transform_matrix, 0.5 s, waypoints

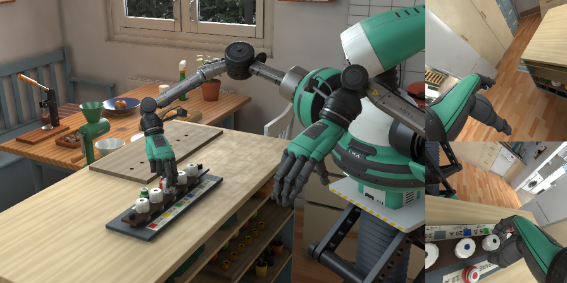R 464 -402 82, -1 -1 -100, 14 99 -1, 44, tips 15 17 124, 24 75 125, 6 75 126, -10 42 57, -22 41 52. L 443 170 298, 0 0 -100, -100 0 0, 96, tips 15 12 123, 21 -106 124, 4 -106 125, -13 -107 122, -28 -104 102. Base. Camera 1019 828 747, -46 -80 -38, -86 51 -2
right matrix: -0.991 0.135 -0.009 0.464 0.136 0.991 -0.006 -0.402 0.008 -0.008 -1.000 0.082; gripper: 0.044; thumb: 0.015 0.017 0.124; index: 0.024 0.075 0.125; middle: 0.006 0.075 0.126; ring: -0.010 0.042 0.057; little: -0.022 0.041 0.052
left matrix: 0.001 -1.000 0.001 0.443 -1.000 -0.001 0.001 0.170 -0.001 -0.001 -1.000 0.298; gripper: 0.096; thumb: 0.015 0.012 0.123; index: 0.021 -0.106 0.124; middle: 0.004 -0.106 0.125; ring: -0.013 -0.107 0.122; little: -0.028 -0.104 0.102
base: 0.000 0.000 0.000

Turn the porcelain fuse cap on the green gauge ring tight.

right matrix: -0.614 -0.789 -0.011 0.465 -0.789 0.614 -0.007 -0.400 0.012 0.005 -1.000 0.086; gripper: 0.043; thumb: 0.015 0.018 0.124; index: 0.024 0.076 0.125; middle: 0.006 0.076 0.125; ring: -0.010 0.041 0.064; little: -0.022 0.040 0.057
left matrix: 0.000 -1.000 0.000 0.443 -1.000 0.000 0.000 0.171 0.000 0.000 -1.000 0.298
